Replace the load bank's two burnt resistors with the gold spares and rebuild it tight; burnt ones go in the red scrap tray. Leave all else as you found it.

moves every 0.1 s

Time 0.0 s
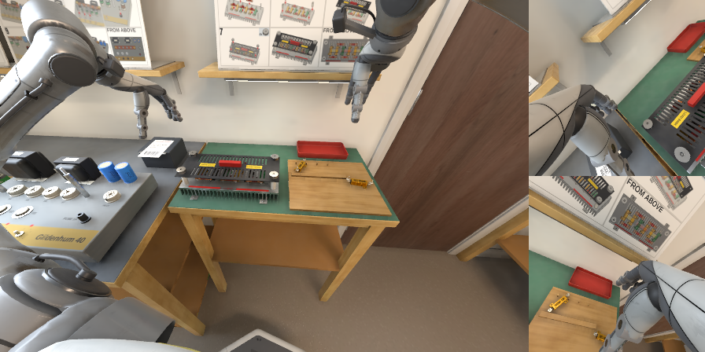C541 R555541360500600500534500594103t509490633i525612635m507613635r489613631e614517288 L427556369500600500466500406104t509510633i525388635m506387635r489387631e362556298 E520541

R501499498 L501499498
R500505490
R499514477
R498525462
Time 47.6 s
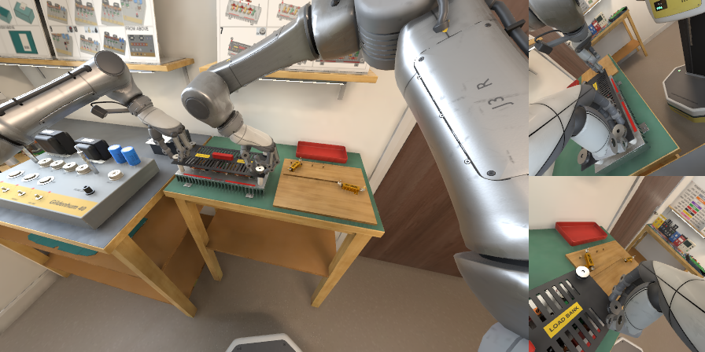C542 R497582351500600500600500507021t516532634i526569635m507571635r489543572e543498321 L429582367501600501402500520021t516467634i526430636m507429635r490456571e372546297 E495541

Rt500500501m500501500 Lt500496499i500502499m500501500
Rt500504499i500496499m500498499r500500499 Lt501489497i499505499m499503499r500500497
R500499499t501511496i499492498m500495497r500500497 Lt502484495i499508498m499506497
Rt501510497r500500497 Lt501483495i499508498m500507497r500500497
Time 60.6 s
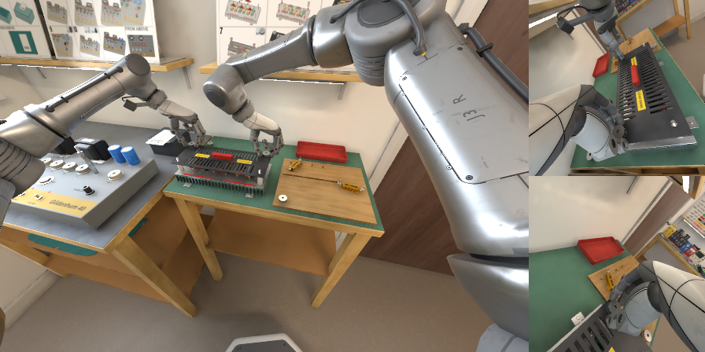C542 R501583373500600500599500515022t515532635i525571635m507571636r489543571e544503324 L434582388500600500401500485022t515468634i525430635m507430635r489457571e382547307 E495541

Rt501506500 Lt500501500i500499500
Rt501505499i500498500m500497499 Lt501490498i499503499m500505499r500500499
Rt501513496i499494498m500493497r500501498 Lt502481495i499508498m499509497r500500497
Rt502520493i499490497m500489496r500500497 Lt502475491i498512496m499512495
R502499499t502523492i499489497m499489496r500500497 L501498498t502477492m499512495r500500497
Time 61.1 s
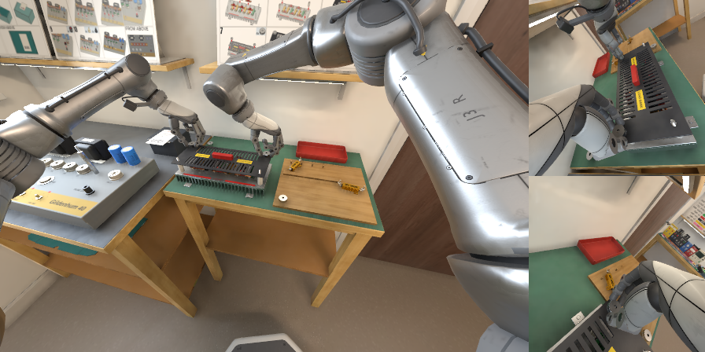C542 R501583373500600500599500515018t516535634i525570635m507570635r489544570e544503324 L434583388500600500401500485017t516465634i525432635m506431635r489457568e382547307 E495541

Rt502523492m499488496r500500497 Lt502477492r500500497
R502499499t502523491i498489497r500500497 Lt502478492r500500497
Rt502525490r500500497 Lt502478492i499511497r500500497
R502499499t502525490r500501497 Lt501477492r500499497
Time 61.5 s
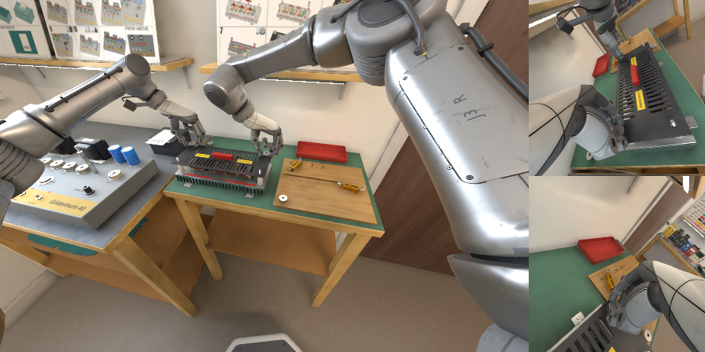C542 R502583373500600500599500515017t516535634i526569635m506568635r489544566e544503324 L434583388500600500401500485017t516465634i525432635m506432635r489457565e382547306 E495541

R502499499500487500500t502525490i498489496m500489495r500501497 L502498499500487500500t501478492r500499497
R503499499500465500500t502525490r500501497 L502498498500465500500t501478492e477494480
R503499498501448500500t502525490r500501497 L502497497500451500500t501477492r500499498
R503499498501442500500t502526491 L502498497501448500500t501477491
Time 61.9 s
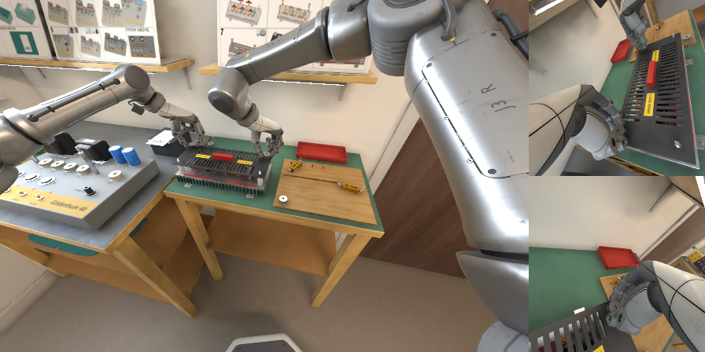C542 R502584373500600500584500554017t516535634i525568635m506568635r489545562e552499322 L435583388499600499415499447017t516465634i526432635m506431635r489455561e375545300 E495541

R503499499500441500500t502526490i499490497r500501498e547489491 L502498498501449500500t501478492m500512495r500498499
R503499499500441500500t502526490r500501499 L502498498501449500500t501478492
R503499499500441501500t502526490m500490496 L502498498501448500500t501478492i498512496
R503500499500440501500t502526490 L503498499501445500500t500479492m500513495
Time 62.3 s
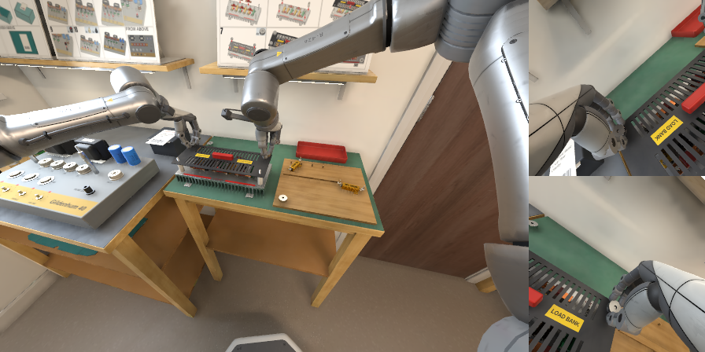C541 R502583372500600500517500598017t516535634i526568635m506568635r489546560e573495319 L435582388500600499472499404017t516464634i526432635m506431635r489453560e371542296 E495541

R503499499500443501500t502526490e558524499 L503499499500442501500t500479492
R502500499500447501500t502526490 L502498499500442501500t500479492
R502499500500460501500t501513496i499494498m500494498 L502498499500454501500t500489496i499506498m500507497e529497526
R502498500501479502500t500499500i500499500m500499500 L501497499500475501500t500501500i500501500m499500500
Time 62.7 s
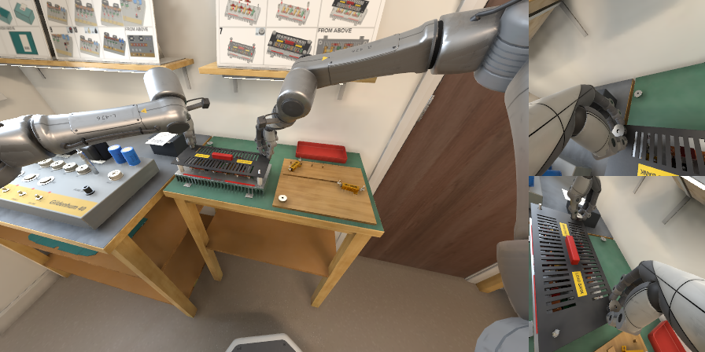C542 R502583372501600499453501588017t516535634i526569635m507568635r489546560e592505319 L435582388501600500540500408017t516465634i526432635m506431635r489453560e379541304 E495541

R500498500501503501500i499500500m500501500 L500496498500504501500i500499500m500499500
R500498499500528501500t500499500i500501500 L499496498500533501500i500499500
R499497498500545500500m500501500 L499497498500552501500t500500499i500499500m500500499e474502476
R498497498500555500500i500501500m500501500e443472501 L498499498500558500500t500501500i500499500m500499500
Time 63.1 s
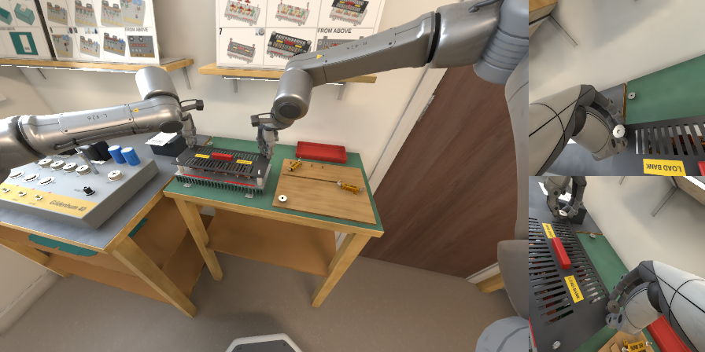C541 R502582372499600499475500597021t516533634i526571635m507570635r489546560e585500318 L435582388499600500513500401021t516466634i526429635m506429635r489453560e374541300 E495541

R498498499500558499500t500497500i500503500m500504500 L499499499500557499500t499503500i500497500m500497500
R499499500500559499500 L499499500500554499500
R500501500500559499500i500501500m500502500e437501507 L500499500500552499500m500498499
R501501499500560499500t500498500r500498505 L501499500500551499500t500502500i499500500m501500500r500502504
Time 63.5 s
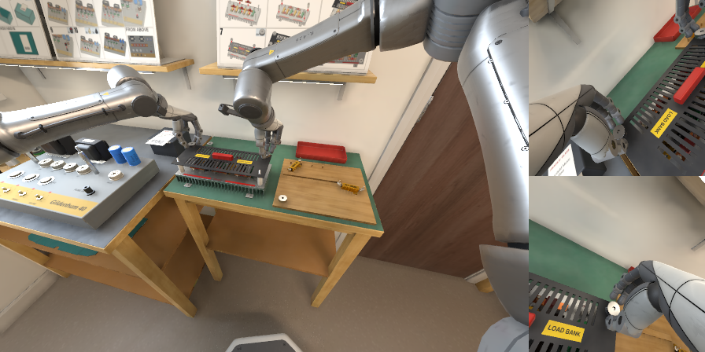C541 R502582373499600500554501584027t515530634i526573635m507573635r489546560e562494320 L434582388499600500441499420027t515469634i526427635m506426635r489453560e371541296 E495541

R500501499500560499500t501504500i499497500m500497500r500497511 L501500500500553499500t500498501i499504500m501504500r500503511
R500501499500559499500t501505500i499495500m500496500r500498510 L501500500500555499500t500497501i500505500
R500502499500546499500t501505500m500496500 L502500500500546499500i500505500m500505500
R501501498499524499500t500500499i500495500m500495500 L503499499500525499500t501495500i500501500m500499500
